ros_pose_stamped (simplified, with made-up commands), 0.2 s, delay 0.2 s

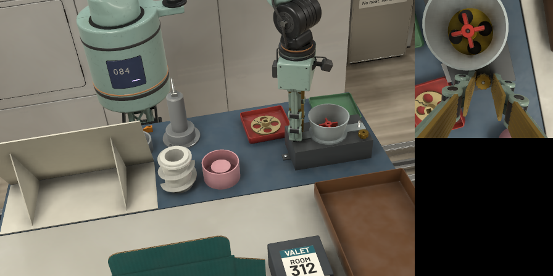R 677 473 101, 0 0 -100, 92 -40 0, 31. Camera 1817 169 1037, -78 4 -63, 13 99 -10
pose: {position: {x: 0.6773, y: 0.4733, z: 0.1011}, orientation: {x: 0.836, y: 0.549, z: 0.000, w: 0.002}}
gripper: {position: 0.0306}

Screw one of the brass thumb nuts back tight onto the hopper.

pose: {position: {x: 0.6772, y: 0.4732, z: 0.1009}, orientation: {x: 0.605, y: 0.796, z: 0.000, w: 0.001}}
